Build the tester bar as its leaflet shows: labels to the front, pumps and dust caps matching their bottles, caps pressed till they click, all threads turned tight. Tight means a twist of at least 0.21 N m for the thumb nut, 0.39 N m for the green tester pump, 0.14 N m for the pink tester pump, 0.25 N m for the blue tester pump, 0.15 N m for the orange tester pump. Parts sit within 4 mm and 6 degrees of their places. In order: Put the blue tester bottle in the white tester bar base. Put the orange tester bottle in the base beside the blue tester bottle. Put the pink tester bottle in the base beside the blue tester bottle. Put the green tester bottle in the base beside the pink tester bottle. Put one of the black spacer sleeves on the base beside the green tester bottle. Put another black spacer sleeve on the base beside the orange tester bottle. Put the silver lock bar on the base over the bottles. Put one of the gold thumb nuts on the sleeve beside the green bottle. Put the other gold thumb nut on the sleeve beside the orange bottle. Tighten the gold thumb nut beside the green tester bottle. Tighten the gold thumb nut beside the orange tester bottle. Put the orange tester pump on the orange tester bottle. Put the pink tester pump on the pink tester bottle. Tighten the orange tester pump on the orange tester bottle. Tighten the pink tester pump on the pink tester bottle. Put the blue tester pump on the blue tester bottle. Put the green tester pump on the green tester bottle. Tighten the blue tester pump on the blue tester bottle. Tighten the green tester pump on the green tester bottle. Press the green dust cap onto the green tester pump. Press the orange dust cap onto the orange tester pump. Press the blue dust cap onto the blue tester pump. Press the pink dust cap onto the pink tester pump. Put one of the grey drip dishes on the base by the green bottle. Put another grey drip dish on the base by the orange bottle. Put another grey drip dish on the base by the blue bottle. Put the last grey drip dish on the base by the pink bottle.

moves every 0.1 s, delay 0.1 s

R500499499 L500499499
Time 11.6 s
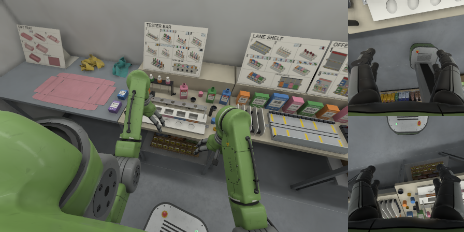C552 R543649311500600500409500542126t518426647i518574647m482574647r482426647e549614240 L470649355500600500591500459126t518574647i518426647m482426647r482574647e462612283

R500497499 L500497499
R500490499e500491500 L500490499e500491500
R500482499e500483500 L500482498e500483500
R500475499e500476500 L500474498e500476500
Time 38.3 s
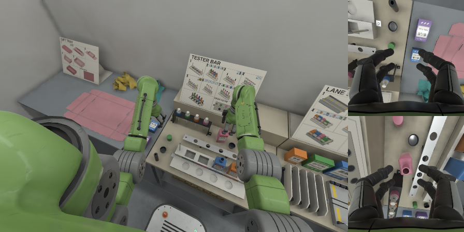C552 R576673362500600500479500402054t518465646i518535646m482534646r482465647e561609286 L475663365500600500405500530051t518534647i518466646m482466646r482534646e464619291

R501523498500493500500
R501526498
R501526498
R500520499
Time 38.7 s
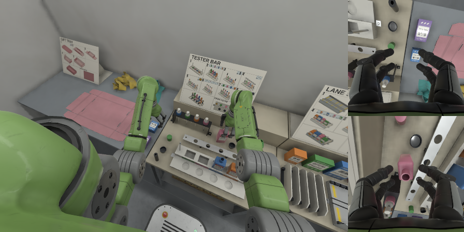C552 R576682362500600499487499401054t518465646i518535646m482534646r482465647e562611286 L475663365500600500405500530051t518534647i518466646m482466646r482534646e464619291

R500512498
R500505498
hold
hold
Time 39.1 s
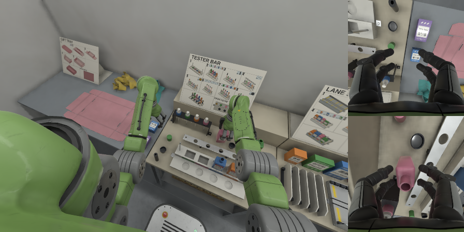C552 R576688361500600500487499401054t518465646i518535646m482534646r482465647e562612286 L475663365500600500405500530051t518534647i518466646m482466646r482534646e464619290

hold
R500500499t500505501i500495501m500495501r500506500
Rt500511501i500489501m500489501r500512500
Rt500508500i500492500m500492500r500508499
Rt500510497i500485496m500485496r500516496
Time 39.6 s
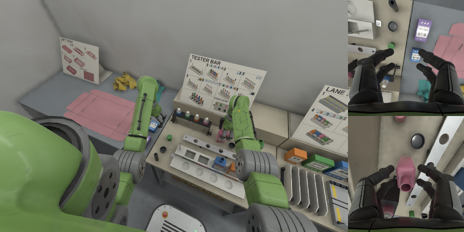C552 R576688362500600500487500401045t518470647i518531647m482531647r482469647e562612287 L475663365500600500405500530051t518534647i518466646m482466646r482534646e464619291

Rt500521492i500469488m500469488r500531488
Rt500529487i500460480m500460480r500540480
R498492496t500531486i500458479m500458478r500543478e501498502 Le501507503
R494481492500501500500t500530486i500459479r500542478
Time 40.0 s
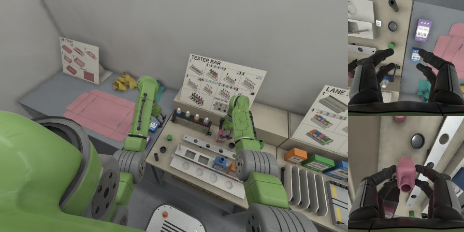C552 R576688362500600500487500401034t518475646i518525646m482525646r482475646e562612287 L475663365500600500405500530051t518534647i518466646m482466646r482534646e464619291

R485474482501504500500t500529487i500460480m500460479r500540479
R472473467500508500500t500528488i500461481m500460480r500539481
R462477456500510500500t500527488m500461481
R458483451499511500500
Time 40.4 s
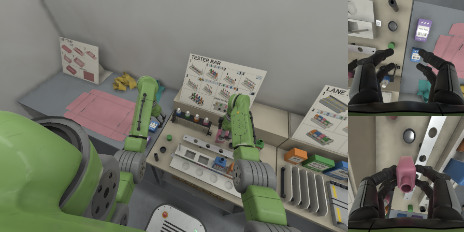C552 R569679354500600501481501402033t518476646i518525646m482525646r482476646e558616277 L475663365500600500405500530051t518534647i518466646m482466646r482534646e464621290

R457489450499512500500
R456492451498512501500
R462497457498510501500
R471505466498508500500
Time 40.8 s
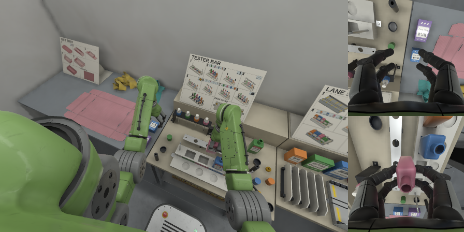C552 R552673336500600502465502406033t518476646i518525646m482525646r482476646e551624258 L475663365500600500405500530051t518534647i518466646m482466646r482534646e464621292

R482509478499505500500 L501500499
R492507490
R498503497
R500501499499500501500
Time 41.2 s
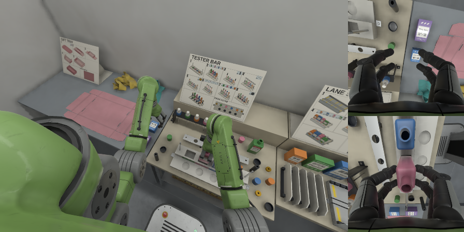C552 R543676326501600501458501409033t518476646i518525646m482525646r482476646e548627250 L475663365500600500405500530051t518534647i518466646m482466646r482534646e464621292

Rt500527489i500462482r500538482
hold
hold
R501503498
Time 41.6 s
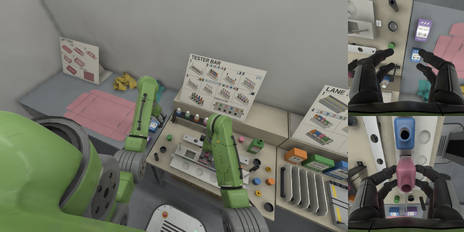C552 R543676326500600500458500409033t518476646i518525646m482525646r482475646e548627250 L475663365500600500405500530051t518534647i518466646m482466646r482534646e464621291

R501508499
R501513499
R501516499
R501516499t500526489m500462482r500537482
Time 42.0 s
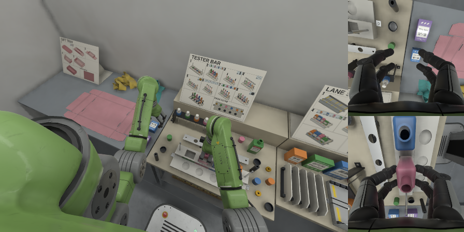C552 R543680326500600500458500409033t518476646i518525646m482525646r482475646e548628250 L475663365500600500405500530051t518534647i518466646m482466646r482534646e464621292

R500515498
R500509498
hold
hold
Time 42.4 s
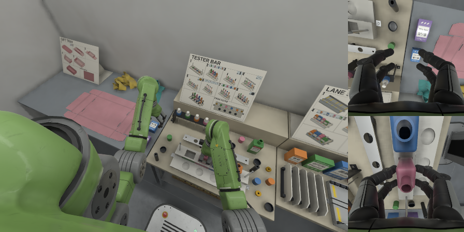C552 R543686326500600500458500409033t518476646i518525646m482525646r482475646e548630249 L475663365500600500405500530051t518534647i518466646m482466646r482534646e464621291

hold
R501500499500501499500t500514495i500479493m500479493r500521493
Rt500501500i500499500m500499500r500501500
R501500499500500500500t500499500i500501500m500501500r500499500
Rt500499500i500501500m500501500r500499500
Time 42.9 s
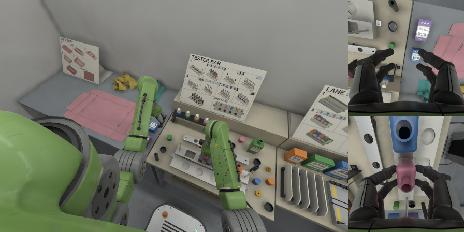C552 R543686326500600500458500409036t518474646i518527646m482526646r482474646e548631249 L475663365500600500405500530051t518534647i518466646m482466646r482534646e464621291

Rt500498500i500501500m500501500r500499500
R500497498t500498500i500502500m500502500r500498500
R500486498t500492500i500507500m500508500r500492500
R501472499t500493500r500492500
